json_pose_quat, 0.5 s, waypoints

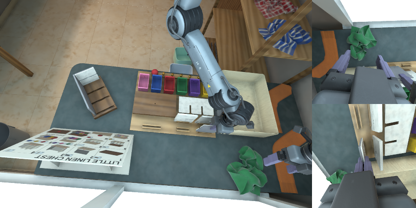R 193 99 133, 0 0 -100, -87 -50 0, 7. L 224 351 222, 24 7 -97, 29 -96 0, 80. Base. Camera 506 -73 796, -35 -16 -92, -56 83 7
{"right": {"position": [0.193, 0.099, 0.133], "rotation": [0.001, -0.866, 0.500, 0.000], "gripper": 0.007}, "left": {"position": [0.224, 0.351, 0.222], "rotation": [0.017, -0.981, -0.148, -0.124], "gripper": 0.080}, "base": [0.000, 0.000, 0.000]}

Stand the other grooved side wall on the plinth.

{"right": {"position": [0.268, 0.042, 0.163], "rotation": [0.001, -0.866, 0.500, -0.001], "gripper": 0.000}, "left": {"position": [0.225, 0.352, 0.223], "rotation": [0.017, -0.980, -0.154, -0.123]}}
